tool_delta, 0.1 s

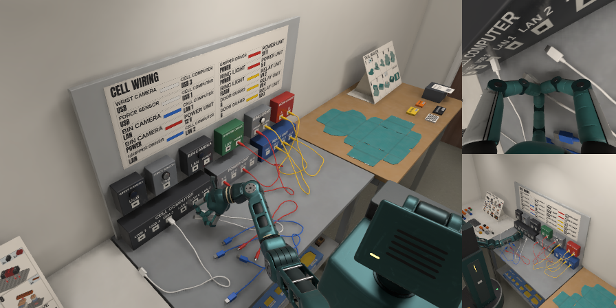R -96 935 825, -52 85 7, 84 53 -12, 1, tips 0 -6 134, 9 5 137, -9 5 137. Base. Camera 976, 1 61 79, 100 -1 0

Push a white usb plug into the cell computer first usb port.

R500500500500500500499t500508494i483490486m515491486 B500500500
